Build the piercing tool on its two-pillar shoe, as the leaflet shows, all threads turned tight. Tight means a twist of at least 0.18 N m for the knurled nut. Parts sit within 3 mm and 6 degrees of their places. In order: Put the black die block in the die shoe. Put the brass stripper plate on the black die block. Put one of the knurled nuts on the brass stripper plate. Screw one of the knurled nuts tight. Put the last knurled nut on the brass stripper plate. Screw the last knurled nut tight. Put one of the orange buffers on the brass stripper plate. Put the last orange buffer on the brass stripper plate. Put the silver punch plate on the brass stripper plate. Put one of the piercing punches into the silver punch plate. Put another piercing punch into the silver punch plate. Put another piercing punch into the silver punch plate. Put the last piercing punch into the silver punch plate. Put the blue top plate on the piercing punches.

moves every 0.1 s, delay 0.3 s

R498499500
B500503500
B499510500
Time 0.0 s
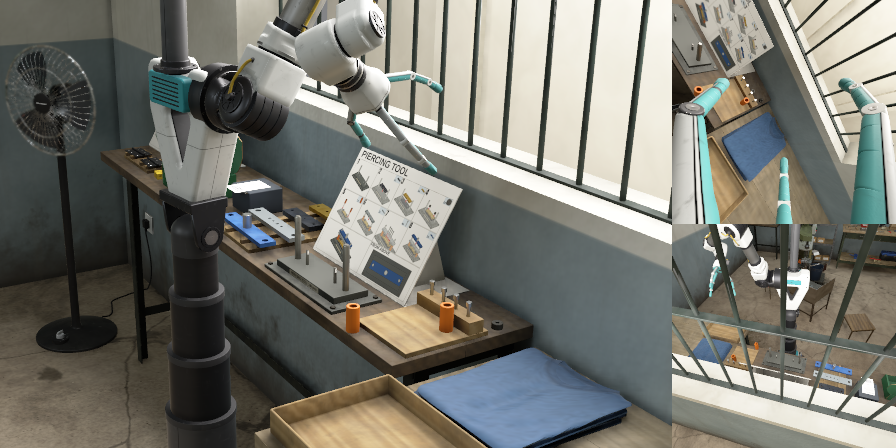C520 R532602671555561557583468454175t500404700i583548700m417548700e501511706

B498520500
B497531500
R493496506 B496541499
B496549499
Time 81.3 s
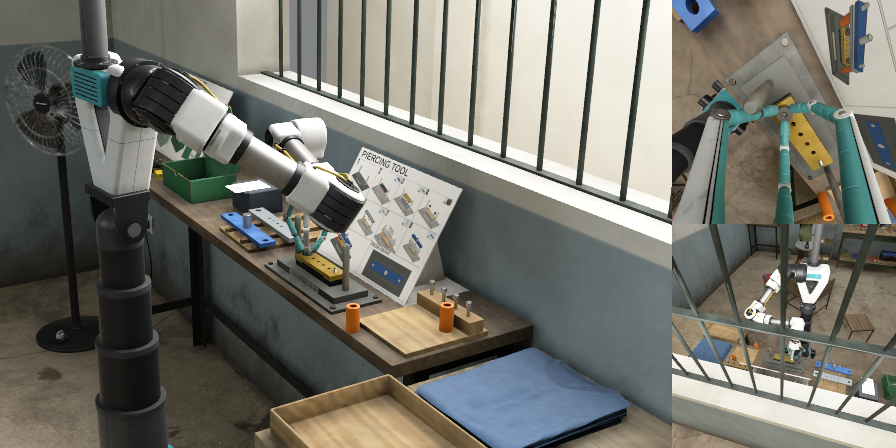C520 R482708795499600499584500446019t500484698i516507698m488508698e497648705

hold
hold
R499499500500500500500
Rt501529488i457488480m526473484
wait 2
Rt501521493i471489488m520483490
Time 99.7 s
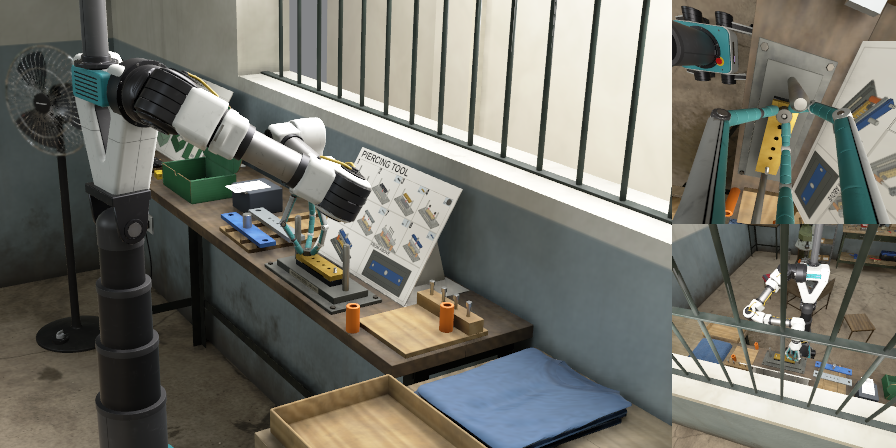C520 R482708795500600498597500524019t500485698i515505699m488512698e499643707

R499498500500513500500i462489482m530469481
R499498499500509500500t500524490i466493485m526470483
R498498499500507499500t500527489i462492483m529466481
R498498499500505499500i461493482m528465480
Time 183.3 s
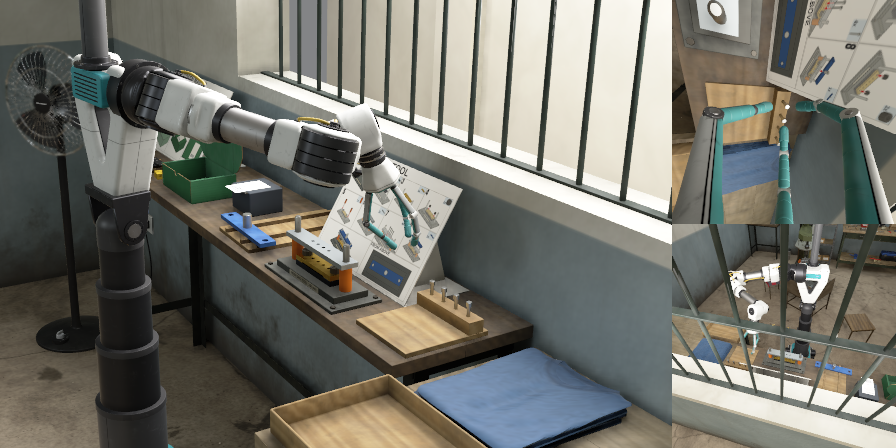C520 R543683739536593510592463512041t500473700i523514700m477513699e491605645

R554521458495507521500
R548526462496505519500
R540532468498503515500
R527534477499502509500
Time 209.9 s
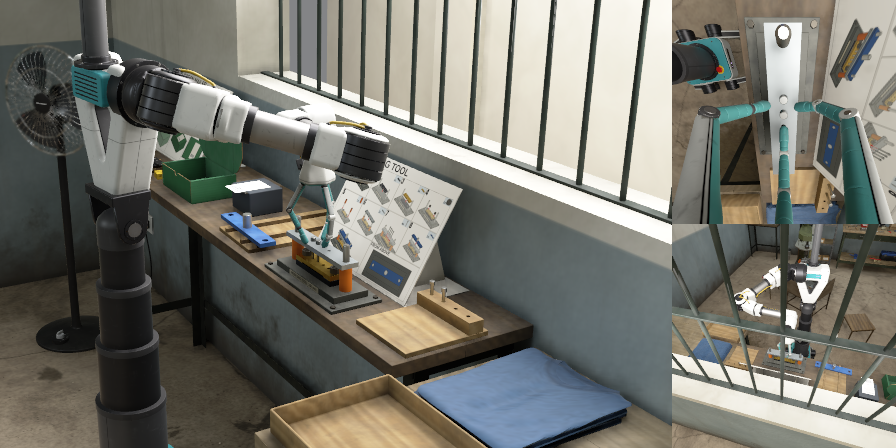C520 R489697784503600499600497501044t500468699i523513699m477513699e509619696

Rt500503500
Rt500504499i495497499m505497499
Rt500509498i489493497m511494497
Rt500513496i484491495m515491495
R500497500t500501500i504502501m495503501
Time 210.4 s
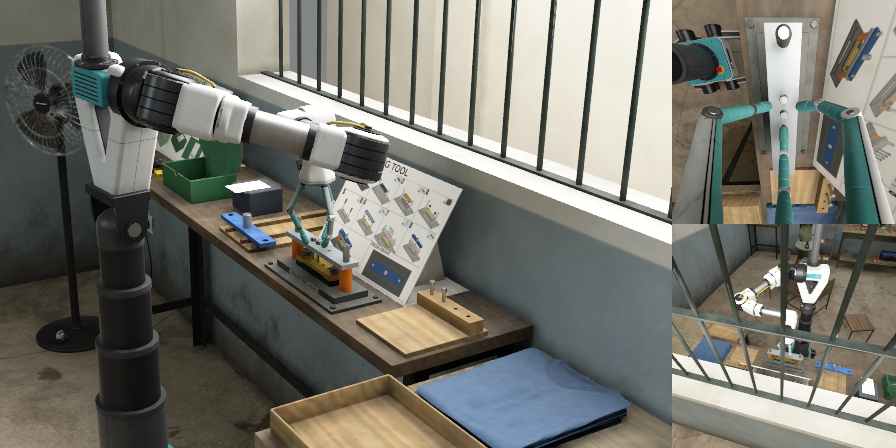C520 R489697784503600499600497501041t500472700i524514699m478513699e509619696

R501487500t500499501i510506503m489506503
R503475499i511507504m488507504
R508464494501500499500i504502501m496502501
R517459486502500498500i501500500
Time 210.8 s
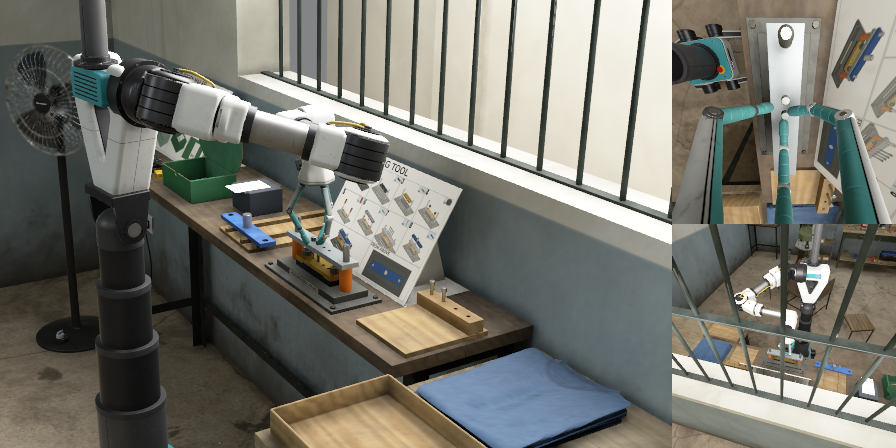C520 R489697784503600499600497501029t500474699i516509697m484509697e509619696

R530462476504500496500
R541467468505500494500
R548476462507499491500
R550483460507499488500
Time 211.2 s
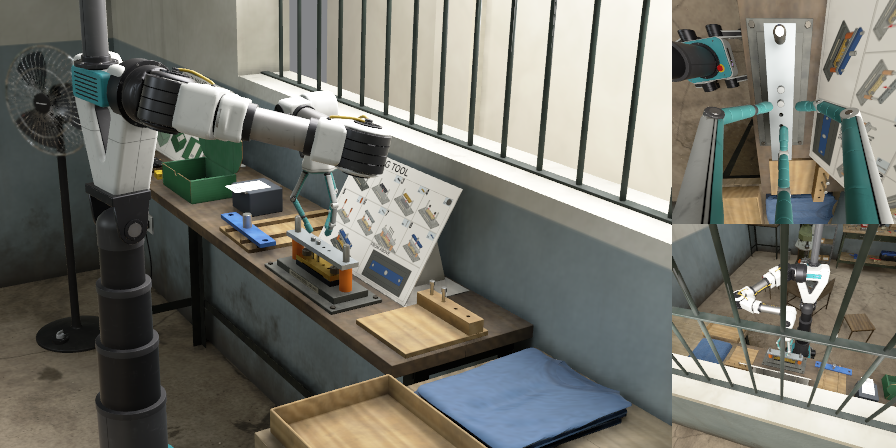C520 R494686781504600501600496501040t500474700i523513699m477513699e509613689

R551490459507500486500e480486438
R551494460506500484500
R552499460505500484500
R552503461503500486500
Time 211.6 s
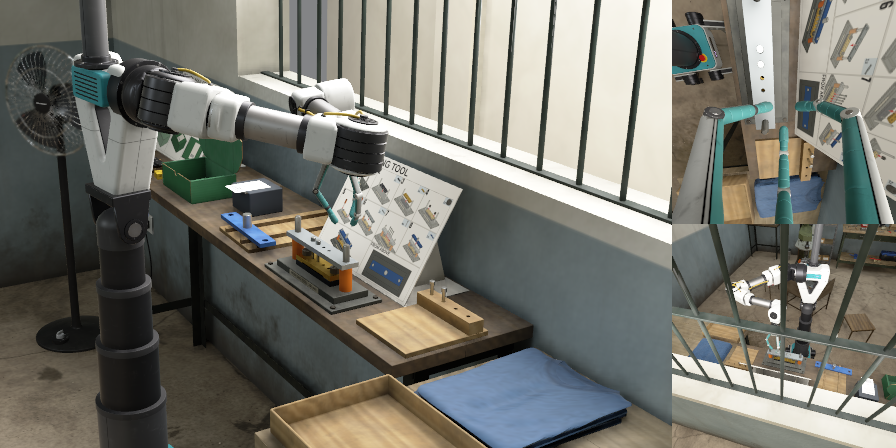C520 R511678769515599509599485501040t500474700i523513699m477513699e504608669

R552508461499500491500
R553512462496501497500
R553516465493501506500
R552519468492500514500
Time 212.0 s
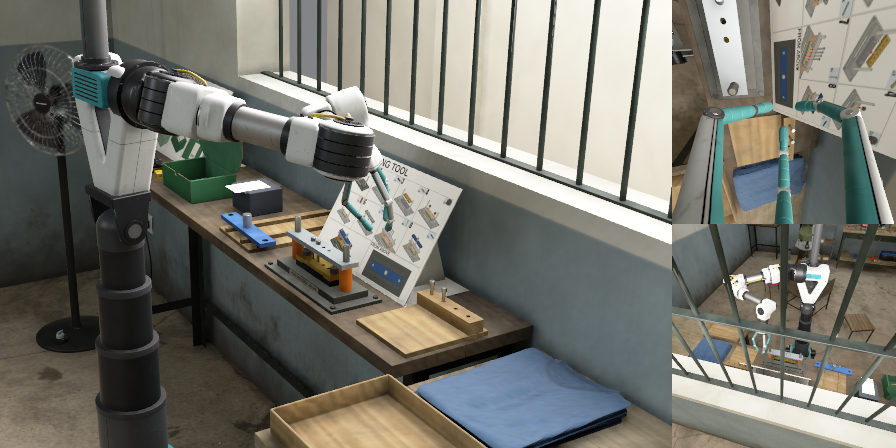C520 R530678755531594514595469500040t500474700i523513699m477513699e497606654

R549521470492500519500
R544524473493500521500e514502525
R537530477494500519500e514506528
R529534482496500514500e513508527
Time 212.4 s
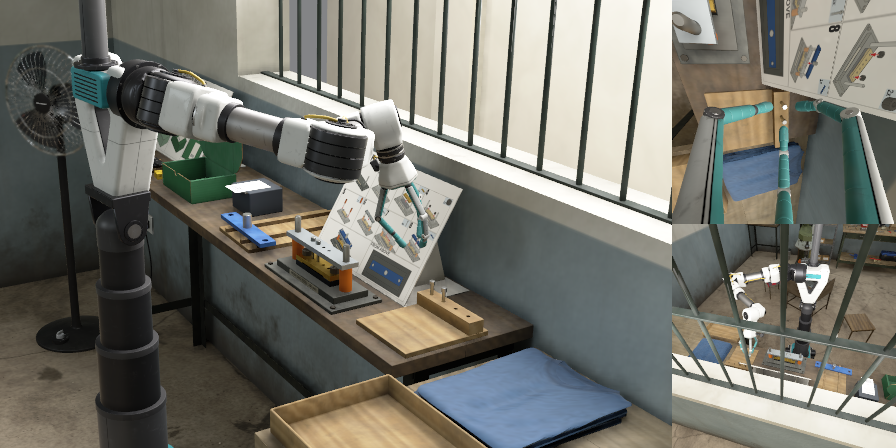C520 R548684743523597506597477501040t500474700i523513699m477513699e497606654

R517534488498500508500
R507527494499500503500
R501515498
R499506500
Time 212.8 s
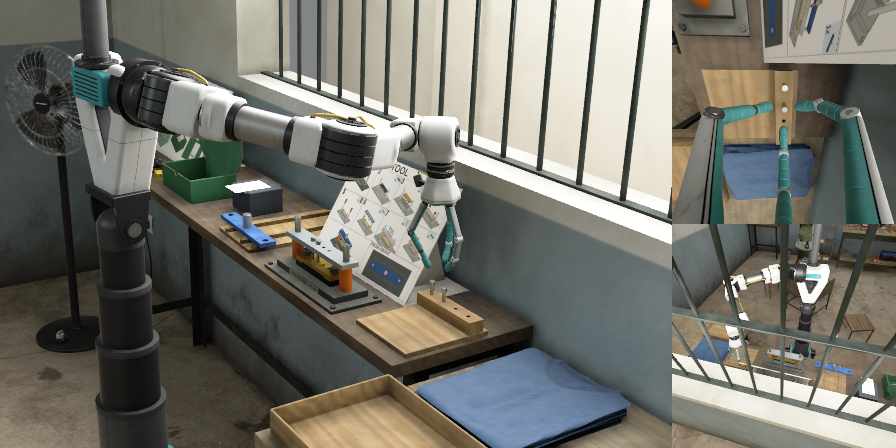C520 R559696734501600500600499502040t500474700i523513699m477513699e502608663

hold
R498499500
hold
hold
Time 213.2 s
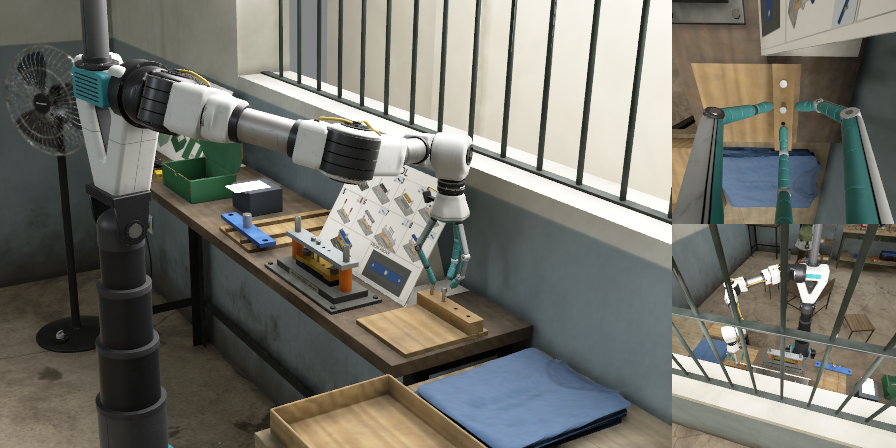C520 R560701734500600500600500502040t500474700i523513699m477513699e502609664

hold
R498504500500501500500t500504500i497499500m503499500
R498510500t500506500i496498500m504498500
R498513500t500506500i496498500m504498500
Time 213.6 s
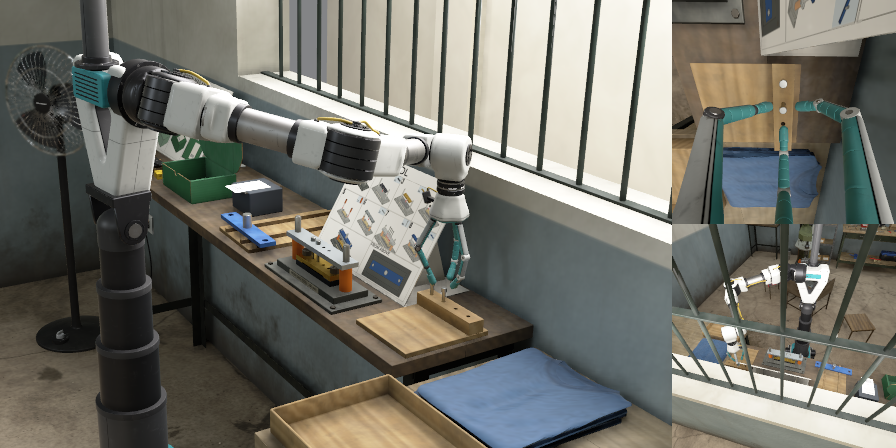C520 R560701734500600500600500502040t500474700i523513699m477513699e502609664

R499512500i496498500m504498500
R499507500t500504499i495497499m505497499
Rt500500499i499499500m501499500
Rt500499500i500500501m500500501
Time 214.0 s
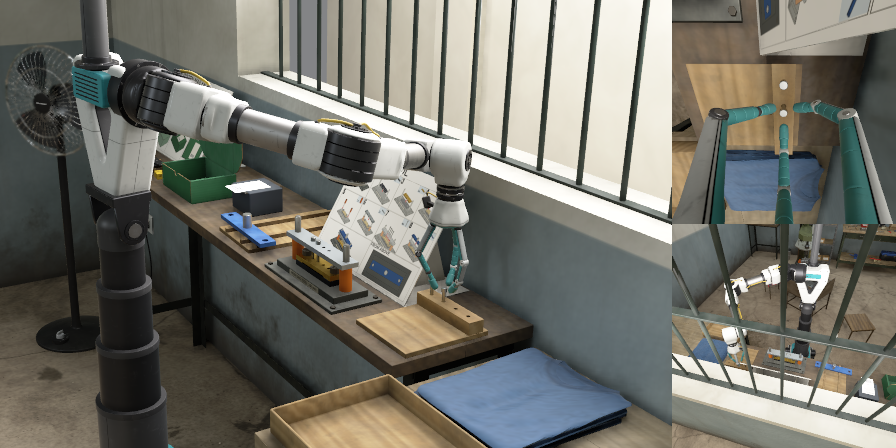C520 R560705733500600500600500501029t500480700i519511699m481511699e502611665

Rm499501501
hold
hold
Rt500505500i495497500m505497500
hold
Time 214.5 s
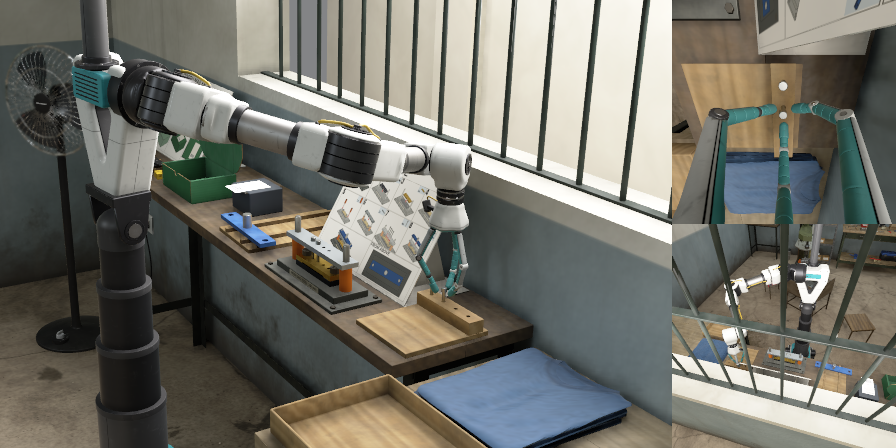C520 R560707733500600500600500501027t500480699i517510700m483510700e502611665

Rt500505500i494497500m505497500
Rt500505500i494497500m505497500
Rt500505500m505497500
Rt500501500i498499499m501499499
Rt500504498i493496497m507496497
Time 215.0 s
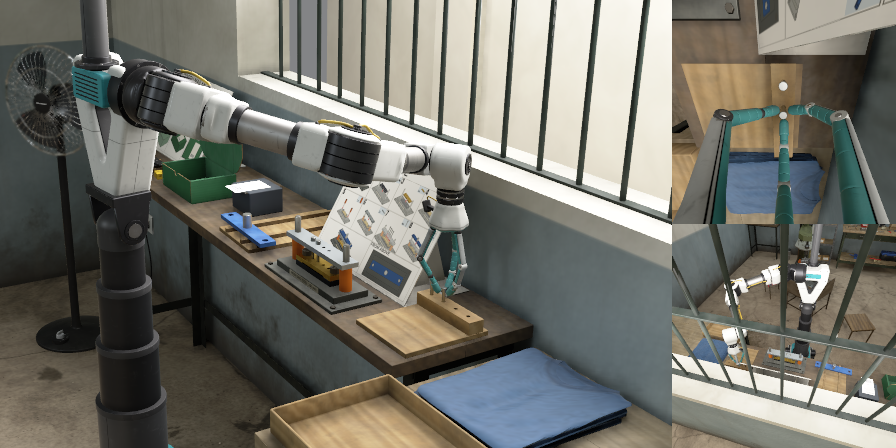C520 R560707733500600500600500501013t500487700i510506700m489506700e502611665

Rt500509496i487492494m512493494
Rt500512495i484490493m516491493
hold
hold
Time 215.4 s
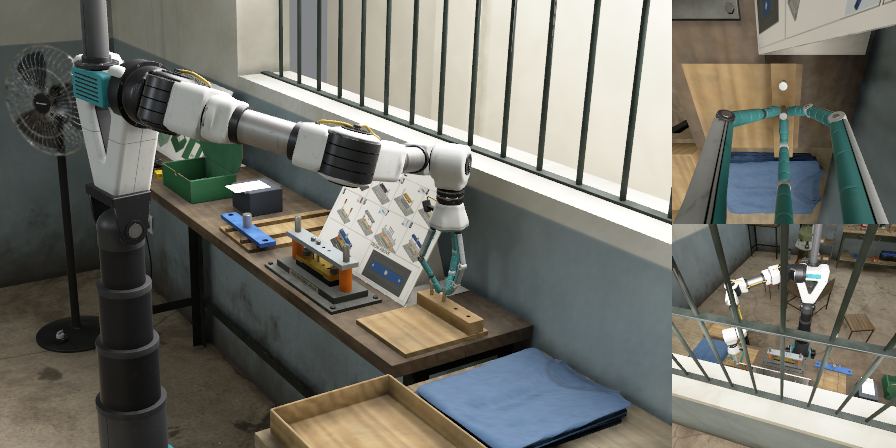C520 R560707733500600500600500501009t500488699i508505699m491505699e502611665

hold
Rt500507498i490494496m509493496
hold
R498494500
R498486500i491494496
R498478500
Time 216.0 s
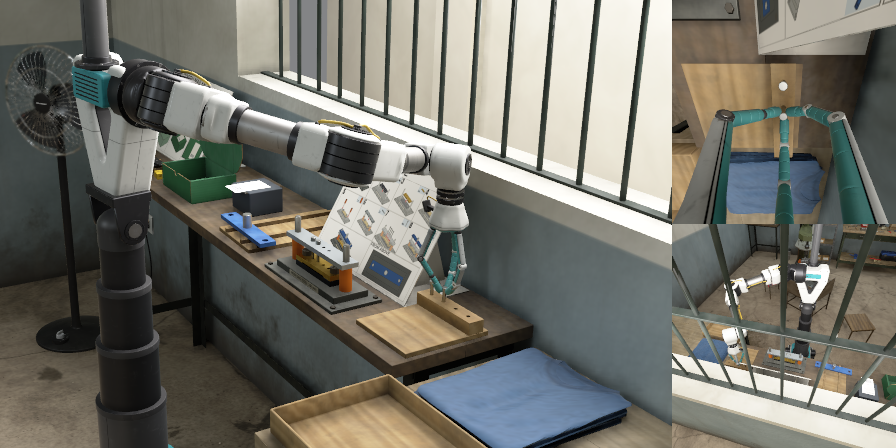C520 R560707733500600500600500501008t500489699i508505699m491506699e502611665

R499472500
R496467502
R491462506
R481458512
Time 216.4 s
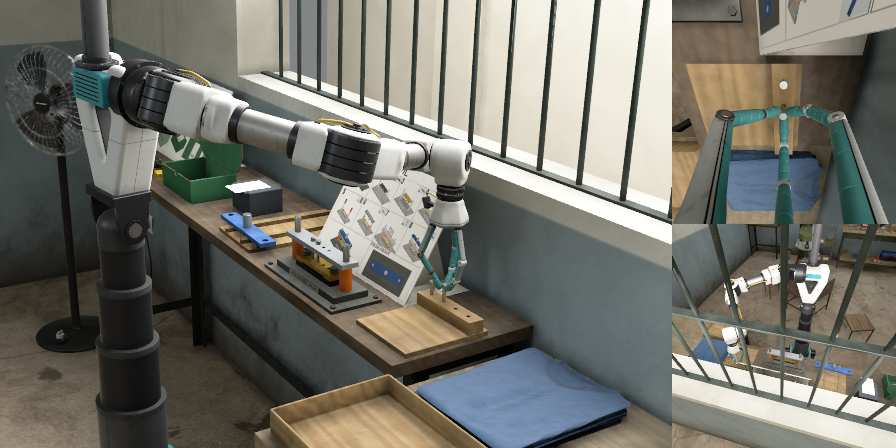C520 R560702733500600500600500501008t500488699i508505699m491505699e502609664

R471455519
R461456524e501487499
R456459528
R452464530
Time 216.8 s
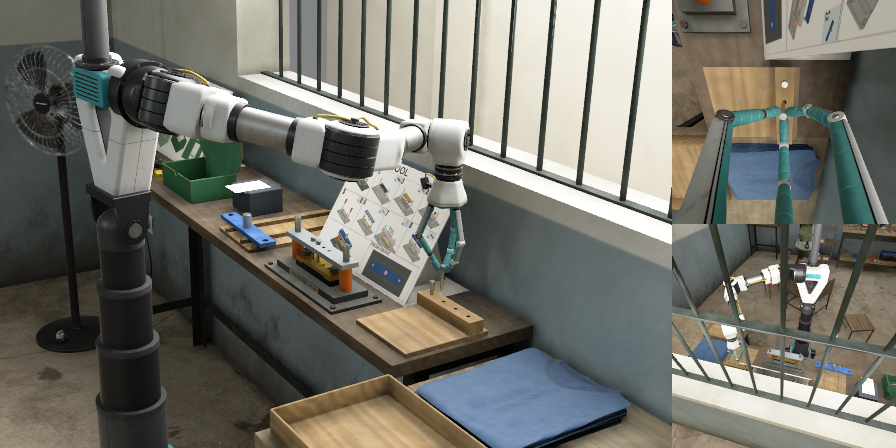C520 R557690736500600500600500501008t500488699i508505699m491505699e502606662

R450468532t500508497i490493496m510492496
R448471534
R447475534
R445480535
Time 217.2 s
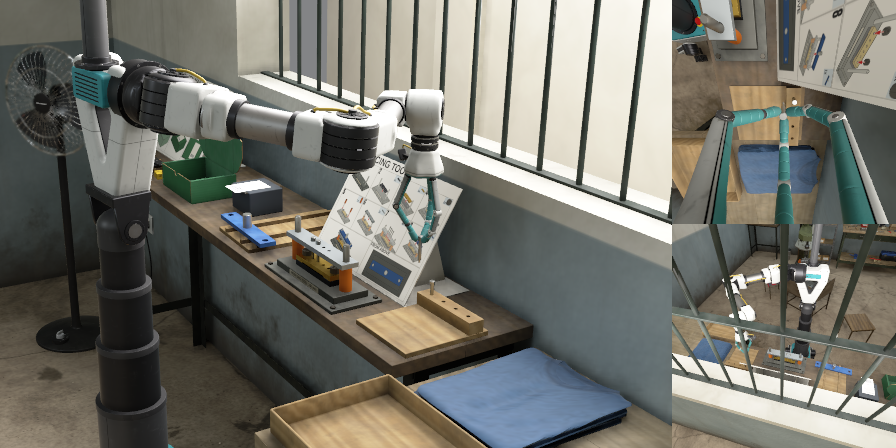C520 R543677745501600500600499501008t500488699i508505699m491505699e502603663

R444485535e508498520
R444492536e509498524
R444497536
R444505536
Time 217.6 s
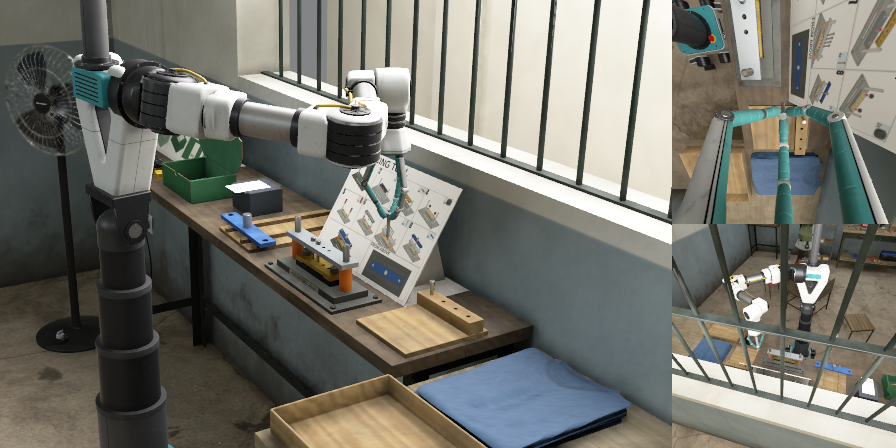C520 R525669757501600500600499501008t500488699i508505699m491505699e505602669

R445512535
R450520531
R459528525
R472530517
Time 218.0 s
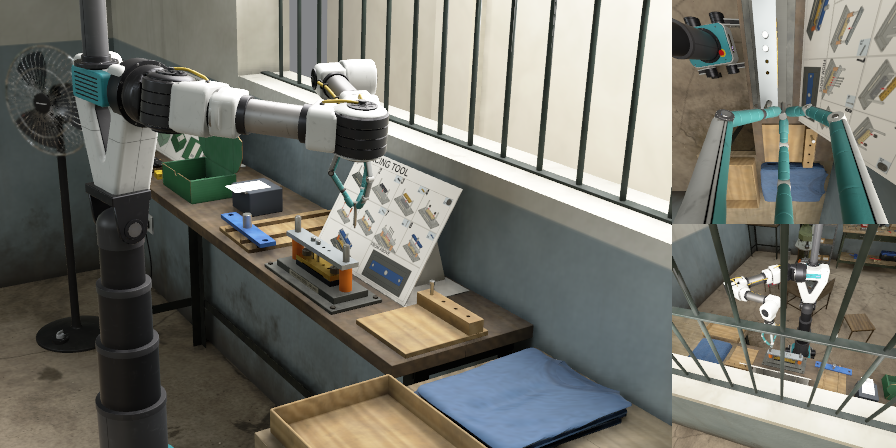C520 R507669769500600500600500501008t500488699i508505699m491505699e509603680

R484528509
R493520504
hold
hold
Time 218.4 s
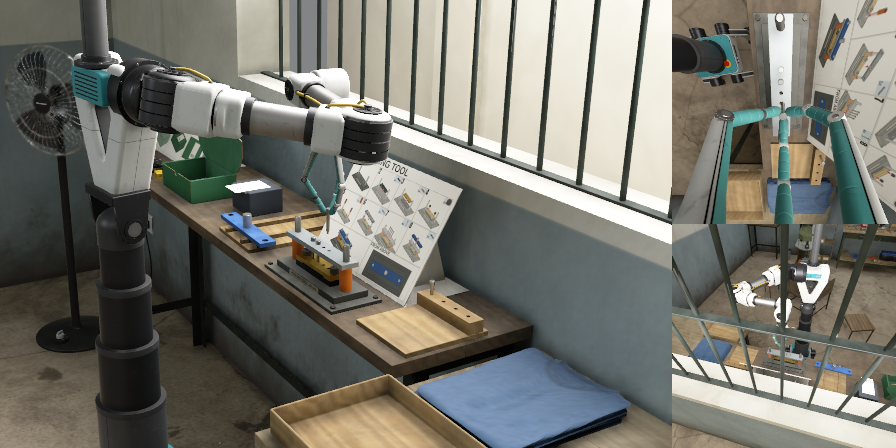C520 R494678778500600499600500501008t500488699i508505699m491505699e510609688

hold
hold
hold
hold
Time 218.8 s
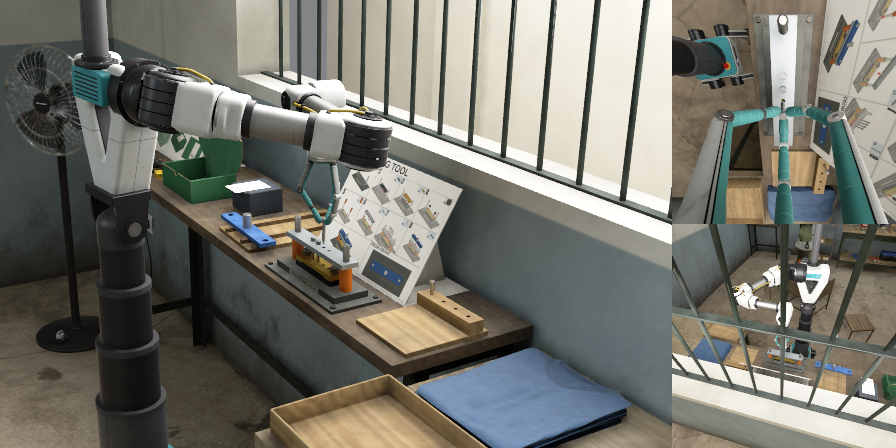C520 R493682778500600500600500501008t500488699i508505699m491505699e509610688

hold
R498500500
R499502500
R499504501
R499505501e500499498
R498506501i491492496
R498506500
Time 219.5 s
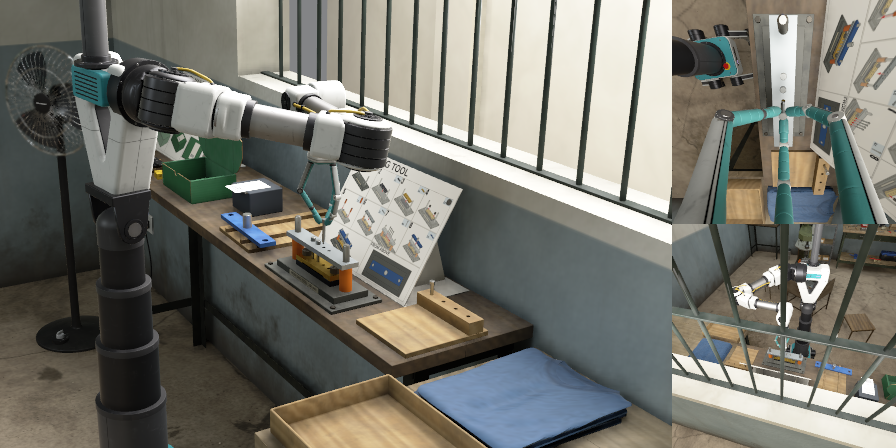C520 R493683778500600500600500501008t500488699i508505699m491505699e509611688

R498506500
R498505501499500499500
R498505501
R497505501499500499500
